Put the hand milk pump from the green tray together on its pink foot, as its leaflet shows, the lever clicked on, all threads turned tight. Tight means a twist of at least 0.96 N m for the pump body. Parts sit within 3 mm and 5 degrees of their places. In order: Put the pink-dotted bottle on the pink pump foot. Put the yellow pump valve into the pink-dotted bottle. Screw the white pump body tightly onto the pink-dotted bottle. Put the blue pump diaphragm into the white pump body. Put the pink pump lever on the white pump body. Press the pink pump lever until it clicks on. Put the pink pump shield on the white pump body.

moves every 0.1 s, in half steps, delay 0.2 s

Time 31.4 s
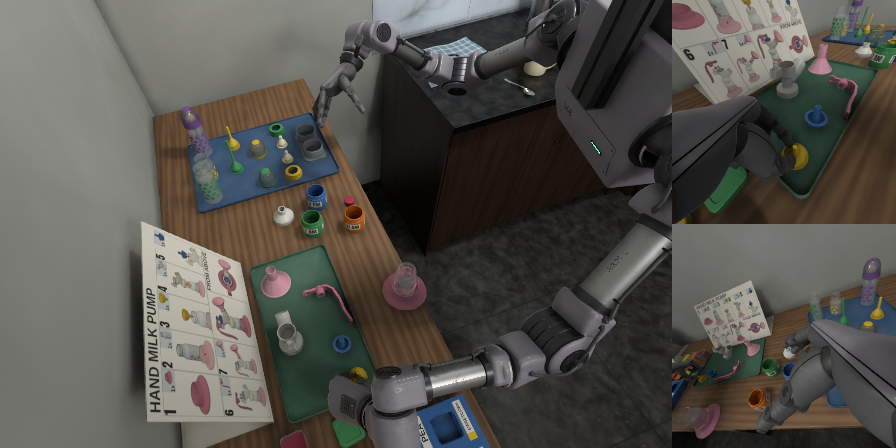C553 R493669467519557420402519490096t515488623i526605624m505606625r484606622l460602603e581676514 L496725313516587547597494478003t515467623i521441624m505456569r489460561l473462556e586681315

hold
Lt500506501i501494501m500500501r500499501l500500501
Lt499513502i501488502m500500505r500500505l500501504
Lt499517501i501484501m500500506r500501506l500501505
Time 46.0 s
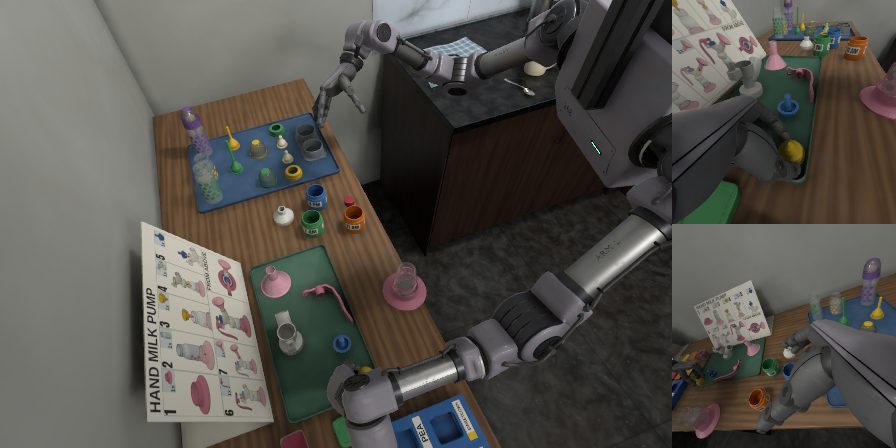C553 R493669467519557420402519490096t515488623i526605624m505606625r484606622l460602603e581676514 L500728315534587535580494440019t516478625i522432626m505456573r489460565l473463559e572670318

Lm500500497r500500497l500500498
Lm500500497l500500498
Lm500500497r500500497l500500498
L500502503498500501500
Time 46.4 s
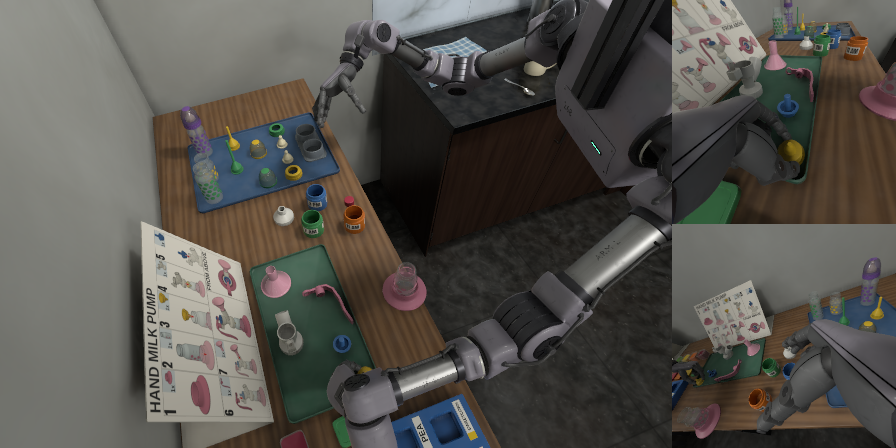C553 R493669467519557420402519490096t515488623i526605624m505606625r484606622l460602603e581676514 L500728315534587535580494440018t516478625i522433626m505456569r489460561l473462555e572670318

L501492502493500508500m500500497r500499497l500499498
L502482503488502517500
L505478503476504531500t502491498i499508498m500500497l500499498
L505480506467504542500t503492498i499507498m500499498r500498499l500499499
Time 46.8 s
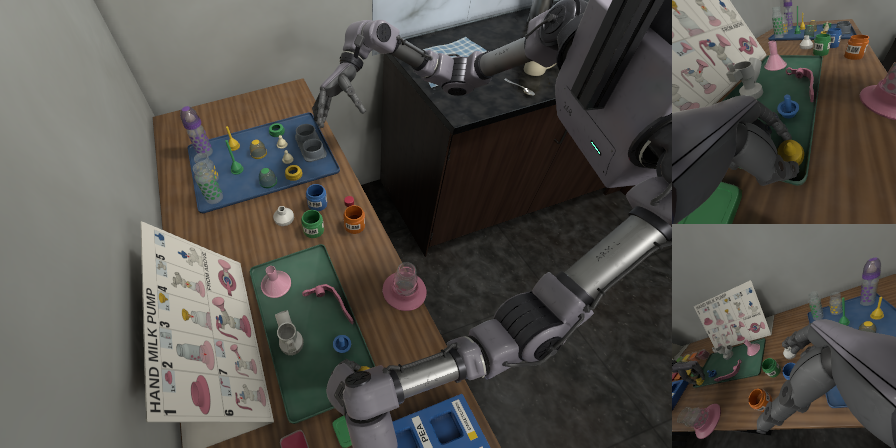C553 R493669468519557420402519490096t515488623i526605624m505606625r484606622l460602603e581676514 L500727315530590532580495440017t514477625i522433626m505456566r488460558l473462553e577675318

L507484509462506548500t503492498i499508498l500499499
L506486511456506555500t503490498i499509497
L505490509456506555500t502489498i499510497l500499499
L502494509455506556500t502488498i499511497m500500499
